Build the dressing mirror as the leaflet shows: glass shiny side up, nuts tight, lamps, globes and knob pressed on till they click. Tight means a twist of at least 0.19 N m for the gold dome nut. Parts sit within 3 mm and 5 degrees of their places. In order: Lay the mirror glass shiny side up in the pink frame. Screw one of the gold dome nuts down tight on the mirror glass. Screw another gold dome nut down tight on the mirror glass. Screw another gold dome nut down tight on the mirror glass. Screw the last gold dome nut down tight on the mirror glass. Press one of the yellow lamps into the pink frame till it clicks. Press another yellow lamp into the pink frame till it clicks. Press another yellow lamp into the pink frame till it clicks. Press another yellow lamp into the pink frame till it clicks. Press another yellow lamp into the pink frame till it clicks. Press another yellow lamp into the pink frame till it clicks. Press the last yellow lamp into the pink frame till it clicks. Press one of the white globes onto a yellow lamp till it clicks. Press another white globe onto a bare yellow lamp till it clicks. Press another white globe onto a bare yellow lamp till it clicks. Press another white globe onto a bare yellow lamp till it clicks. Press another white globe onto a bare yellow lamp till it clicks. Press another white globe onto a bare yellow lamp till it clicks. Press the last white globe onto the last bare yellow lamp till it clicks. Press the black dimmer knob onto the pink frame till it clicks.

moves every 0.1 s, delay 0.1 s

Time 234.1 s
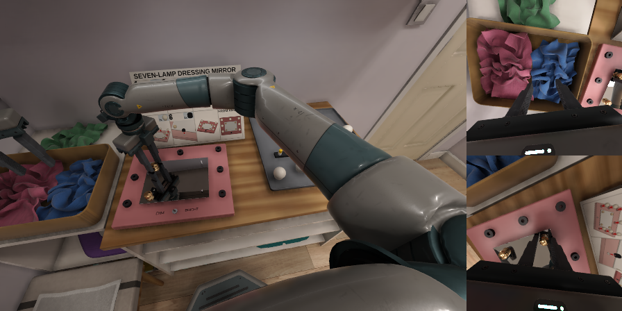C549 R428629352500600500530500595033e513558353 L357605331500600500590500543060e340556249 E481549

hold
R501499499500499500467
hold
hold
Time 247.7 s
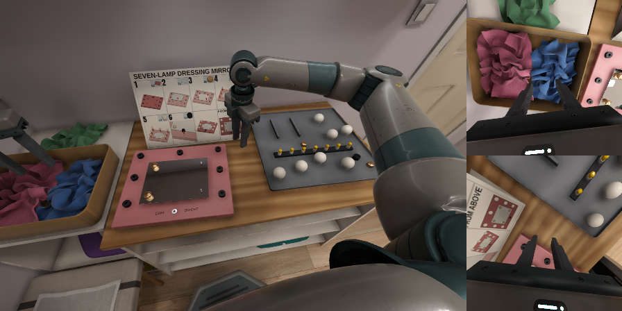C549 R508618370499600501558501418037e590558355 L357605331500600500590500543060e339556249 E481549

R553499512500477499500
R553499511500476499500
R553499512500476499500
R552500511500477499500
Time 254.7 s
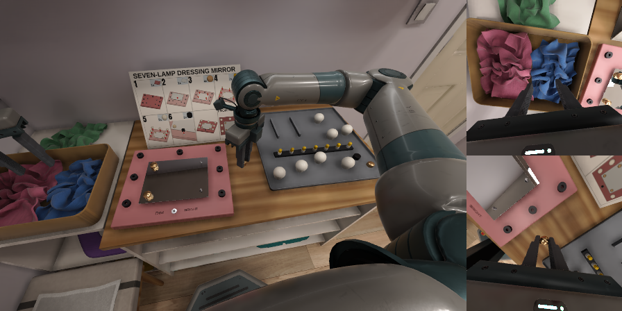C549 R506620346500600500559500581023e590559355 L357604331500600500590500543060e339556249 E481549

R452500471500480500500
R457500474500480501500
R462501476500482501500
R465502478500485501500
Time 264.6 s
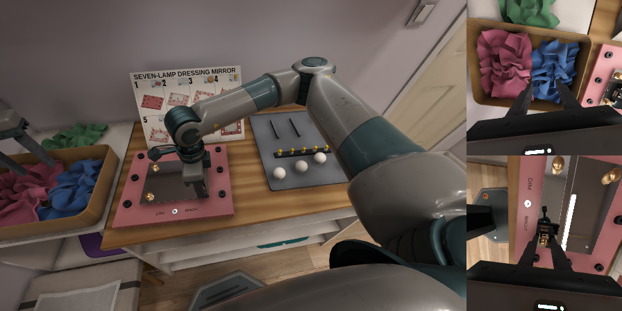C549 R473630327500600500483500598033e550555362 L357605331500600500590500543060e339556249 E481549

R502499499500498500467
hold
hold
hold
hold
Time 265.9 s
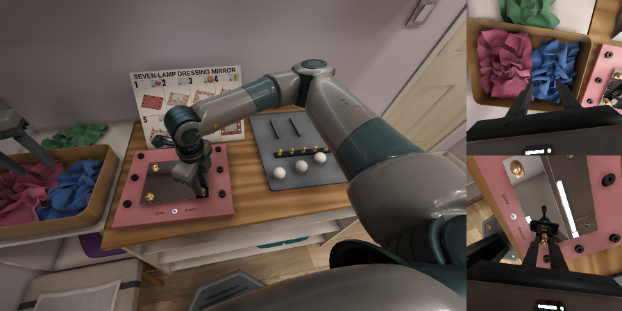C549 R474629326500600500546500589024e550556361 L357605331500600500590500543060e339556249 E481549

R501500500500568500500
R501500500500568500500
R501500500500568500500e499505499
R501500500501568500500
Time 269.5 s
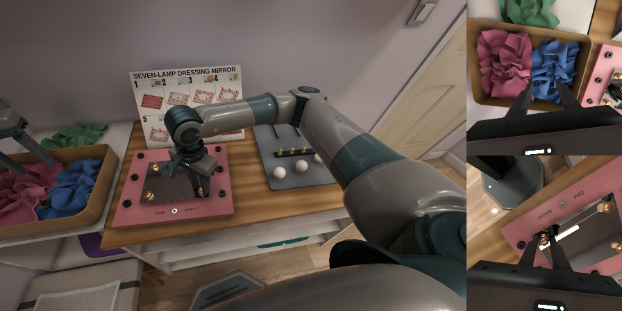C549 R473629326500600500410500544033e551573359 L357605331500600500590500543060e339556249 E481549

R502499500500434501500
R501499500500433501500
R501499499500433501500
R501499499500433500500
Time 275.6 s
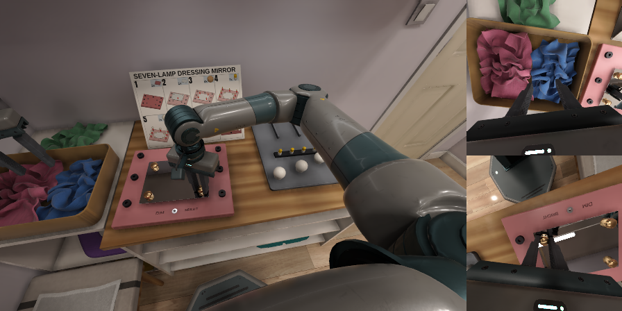C549 R473629327500600500408500540024e551572360 L357605331500600500590500543060e339556250 E481549

R501500500500527500500
hold
hold
hold
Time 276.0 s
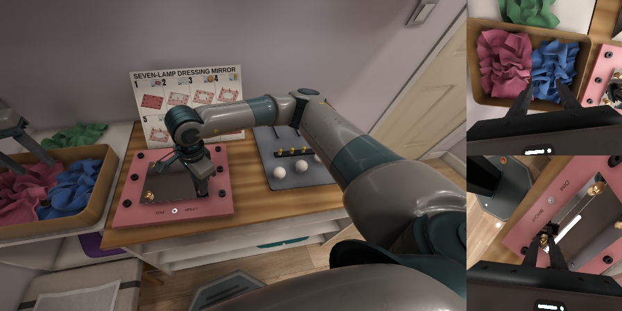C549 R473629327500600500434500575024e551574359 L357605331500600500590500543060e339556250 E481549

R501499500500500500514
R501499500500499500509
hold
hold
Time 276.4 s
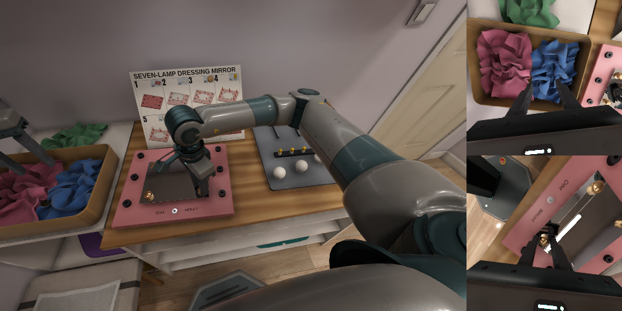C549 R473629327500600500434500576033e551574359 L357605331500600500590500543060e339556250 E481549

hold
R501500498500494500500
R501500499500485500500
R501499499500468500500e501493502
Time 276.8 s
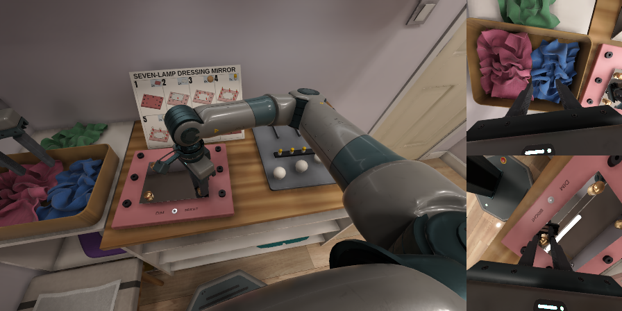C549 R473629327500600500433500574033e551574359 L357605331500600500590500543060e339556249 E481549

R501499499500452500500
R501499499500440501500
R502499499500436500500
R501499500500434500500
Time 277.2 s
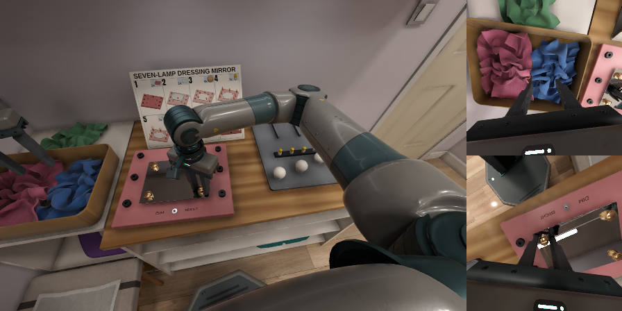C549 R473629326500600500405500532033e551571360 L357605331500600500590500543060e339556249 E481549

R501499500500434500500e501490502
R501499500500434501500
R501499499500434501500
R501499499500434500500
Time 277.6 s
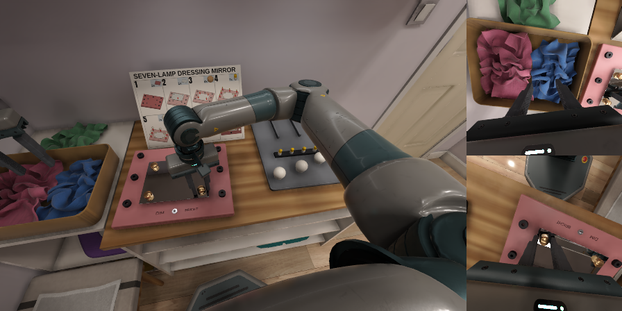C549 R473629327500600500411500454033e551568360 L357605331500600500590500543060e339556249 E481549

R501499499500434500500
R501499500500434500500e499490501
R501499500500434500500
R502499500500434500500
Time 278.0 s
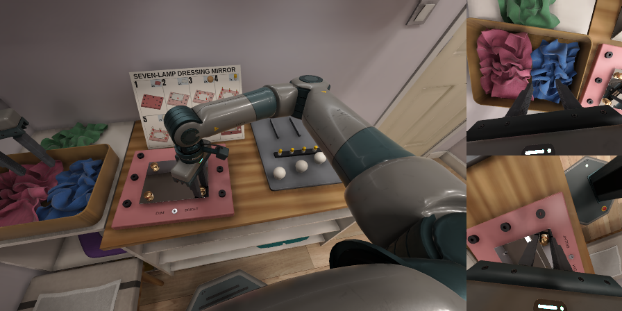C549 R473629327500600500472500404033e551565361 L357605331500600500590500543060e339556249 E481549

R502499499500433500500
R501499499499433500500
R501500499500434500500
R501500499500434500500e500491501
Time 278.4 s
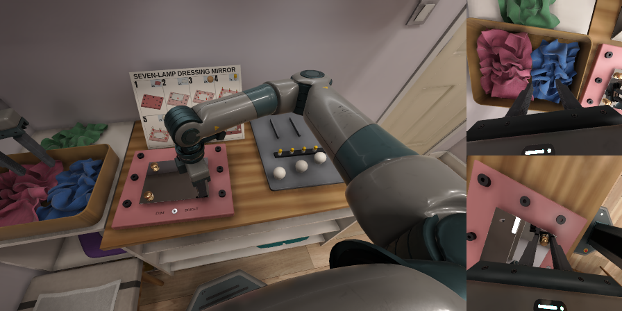C549 R473629327500600500550500414033e551562361 L357605331500600500590500543060e339556249 E481549

R501499499500434500500
R501498499500434500500
R501499500500434500500
R501500500500434500500
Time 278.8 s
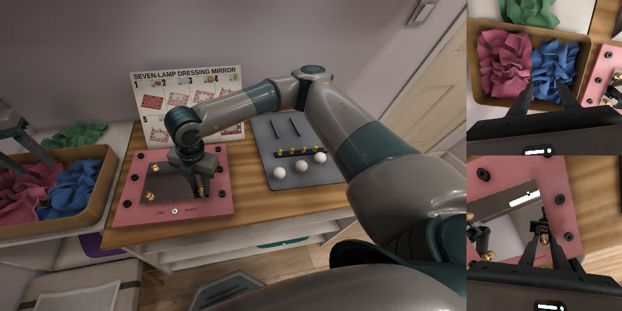C549 R473630326500600500597500476033e550559361 L357605331500600500590500543060e339556249 E481549

R501499500500434500500
R501499499500434500500
R501499499500434500500
R501499499500433500500e498493500
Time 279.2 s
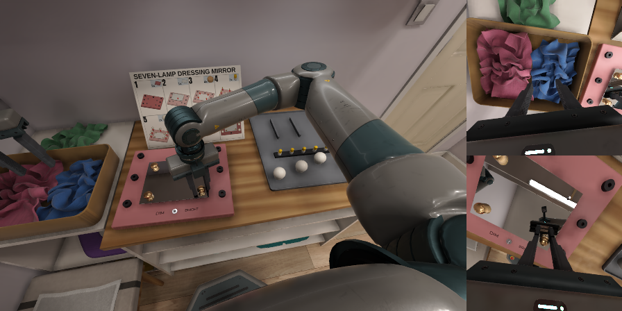C549 R473630327500600500584500554033e551558361 L357605331500600500590500543060e339556249 E481549

R501499499500433500500
R501499499500434500500
R502499500500436500500
R502499500500452500500
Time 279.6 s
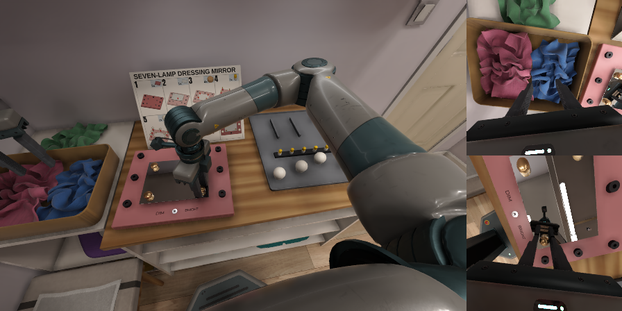C549 R473630326500600500519500598033e550555362 L357605331500600500590500543060e339556249 E481549

R501500500500473500500
R501500499
R501499499500498500467
hold
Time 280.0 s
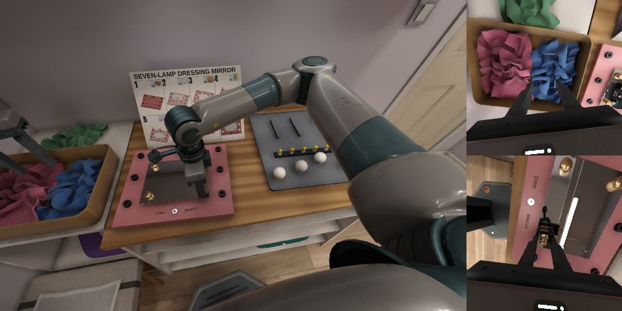C549 R473630327500600500476500597033e550555362 L357605331500600500590500543060e339556249 E481549

hold
hold
R501499500501502500500
R501499500501519500500
R501499500501541500500e499501500
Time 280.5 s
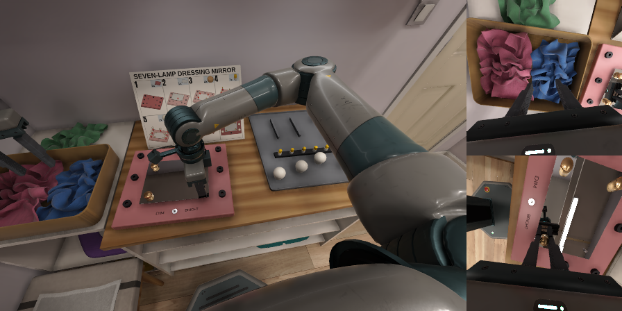C549 R473630326500600500477500597023e550555361 L357605331500600500590500543060e339556249 E481549

R501499500500558500500
R501499500500565500500
R501499500501567500500
R501499500501568500500
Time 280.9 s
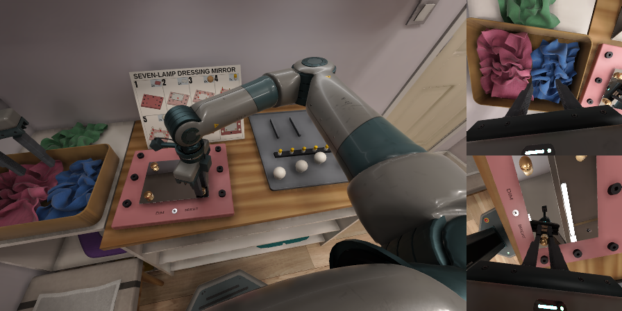C549 R473629327500600500535500594023e550555362 L357605331500600500590500543060e339556249 E481549

R501499500501568500500
R501499500500568500500e502506500
R501499500500568500500
R501499500500568500500
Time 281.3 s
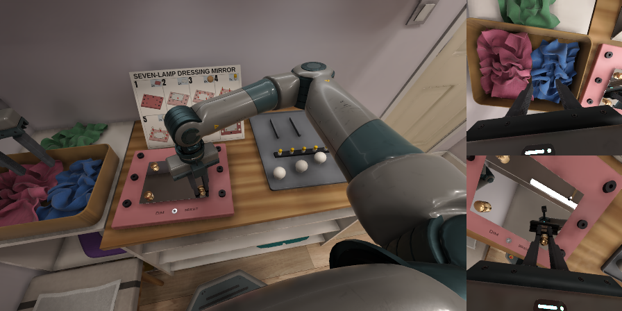C549 R473629327500600500593500538023e550558361 L357605331500600500590500543060e339556249 E481549

R501499500500568500500
R501499500500568500500
R501499500501568500500e500504500
R501499500501568500500
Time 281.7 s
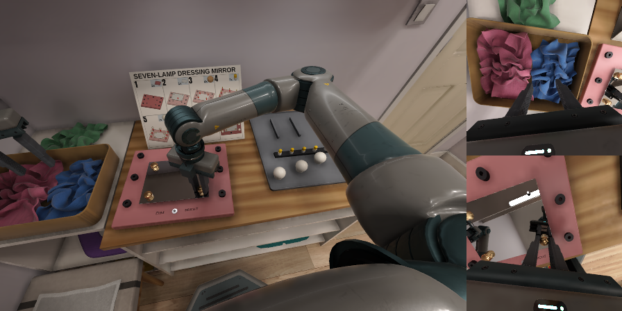C549 R473630327500600500590500457023e551561361 L357605331500600500590500543060e339556250 E481549

R501499500500568500500
R501499500500568500500
R501499500500568500500
R501499500500568500500
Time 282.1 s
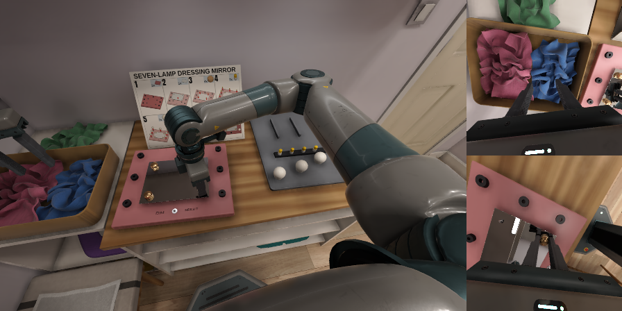C549 R473629327500600500529500404023e551563361 L357605331500600500590500543060e339556250 E481549

R501499500500568500500
R501499500501568500500
R501499500501568500500e500508499
R501499500501568500500
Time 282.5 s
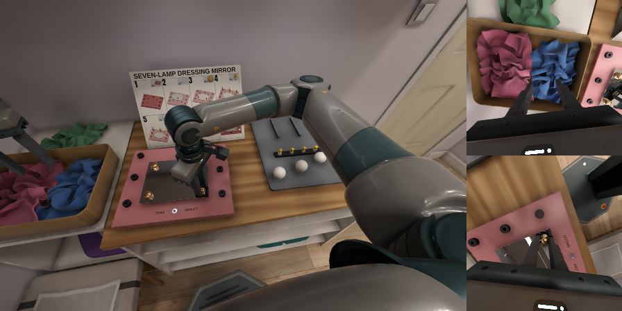C549 R473630327500600500449500414023e551566361 L357605331500600500590500543060e339556250 E481549

R501499500501568500500
R501499500500568500500
R501499500500568500500e501508499
R501499500500568500500
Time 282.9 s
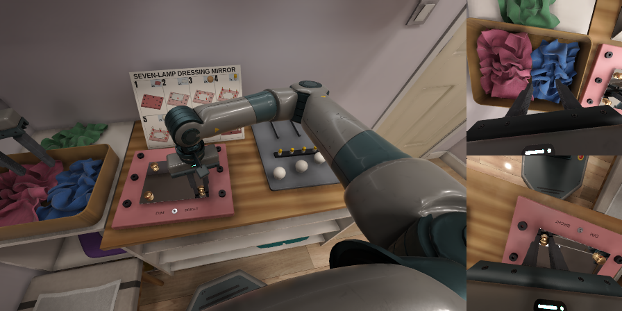C549 R473630327500600500402500479023e551570360 L357605331500600500590500543060e339556250 E481549

R501499500501568500500
R501499500500566500500
R501499500500549500500
R501499500500527500500
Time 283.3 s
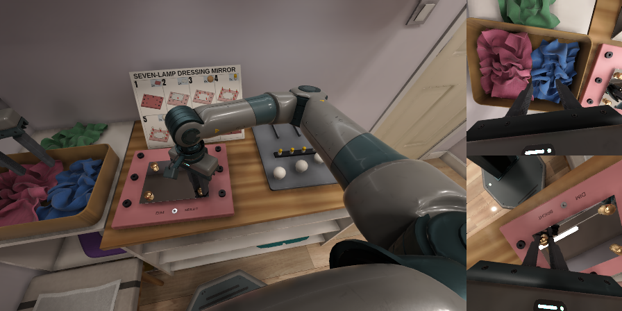C549 R473630327500600500418500557023e551573359 L357605331500600500590500543060e339556250 E481549

hold
hold
hold
R501499500500500500514
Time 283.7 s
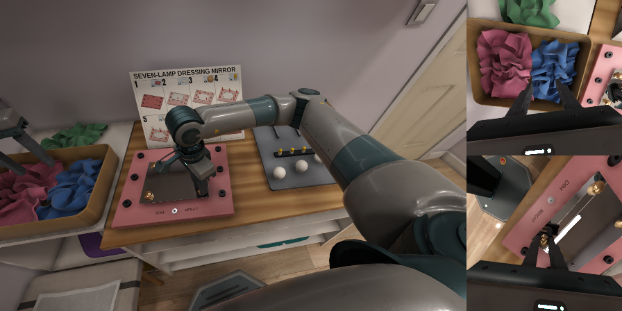C549 R473630327500600500434500575023e551574359 L357605331500600500590500543060e339556250 E481549

R501499500500500500510
R501499499500499500500
R501499498500493500500
R501499498500484500500
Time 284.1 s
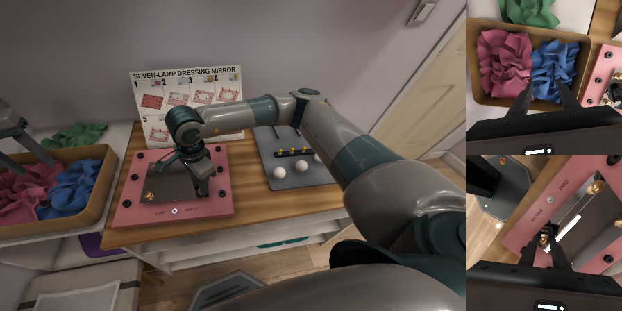C549 R473630327500600500434500575033e551574359 L357605331500600500590500543060e339556249 E481549

R501499499500468500500
R501499500500452500500
R502499500500440500500e501489502
R502500499500436500500
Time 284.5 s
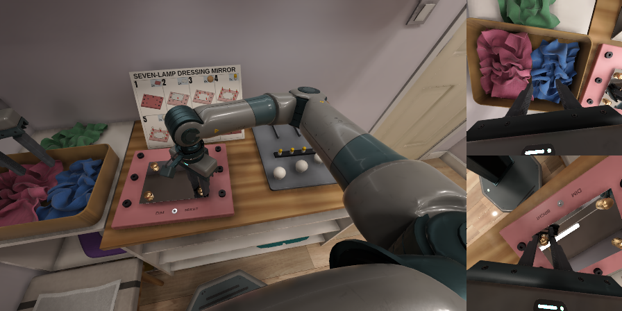C549 R473629327500600500413500550033e551573359 L357605331500600500590500543060e339556249 E481549

R501500499500434500500
R501499499500434500500
R501499500500434501500
R501499499500434501500
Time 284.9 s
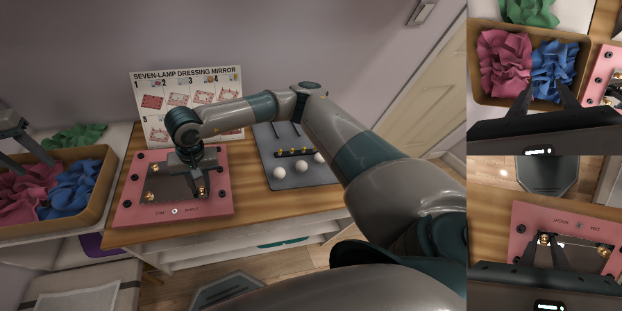C549 R473630327501600500404501473033e551569360 L357605331500600500590500543060e339556249 E481549

R501499499500434501500e502489502
R501499499500434500500
R501499500500434500500
R501499499500433500500
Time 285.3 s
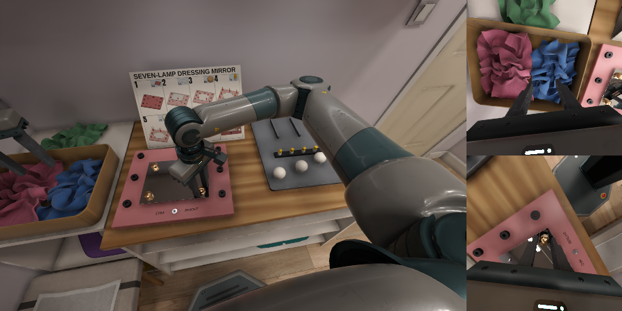C549 R473630327500600500453500412033e551565361 L357605331500600500590500543060e339556249 E481549

R501499499500433500500
R501499499500434500500
R501499499500434500500
R502499500500434500500
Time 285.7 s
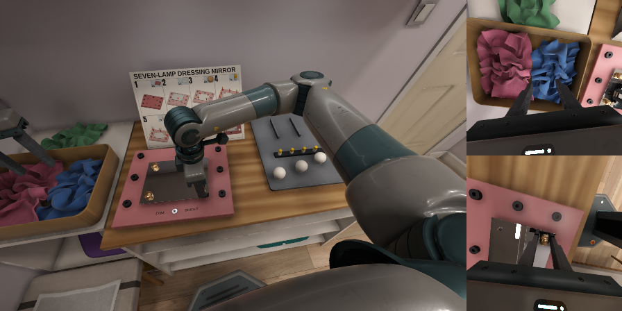C549 R473630326500600500532500405033e550563361 L357605331500600500590500543060e339556249 E481549

R502499500500434500500e501491501
R501499500500434500500
R501499499500434500500
R501500499500434500500
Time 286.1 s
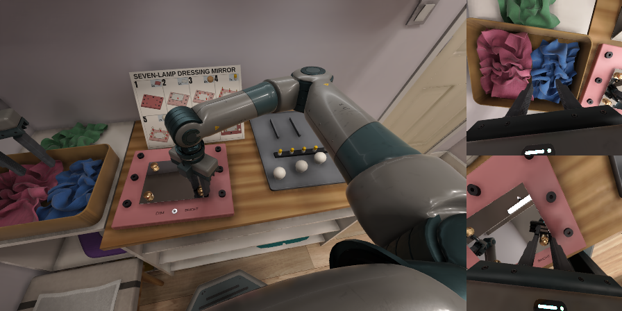C549 R473630327500600500590500457033e551560361 L357605331500600500590500543060e339556249 E481549

R501500499500434500500
R501499500500434500500
R501499500500433500500
R501499500500433500500e498492500
